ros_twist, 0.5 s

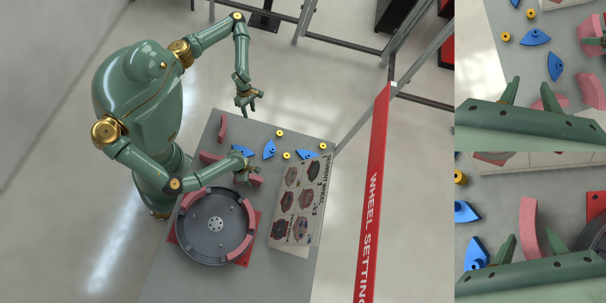R 566 46 904, 37 19 -91, 44 -90 -1, 60. L 407 291 1032, 37 -8 -93, -21 -98 -1, 44. Base. Camera 687 -527 2307, -18 41 -90, 85 52 6

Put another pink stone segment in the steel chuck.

right_twist: {linear: {x: -0.001, y: 0.001, z: 0.000}, angular: {x: 0.00, y: 0.00, z: 0.00}}
right_gripper: {position: 0.017}
left_twist: {linear: {x: 0.000, y: 0.000, z: 0.000}, angular: {x: 0.00, y: 0.00, z: 0.00}}
left_gripper: {position: 0.044}
cmd_vel: {linear: {x: 0.000, y: 0.000}, angular: {z: 0.000}}
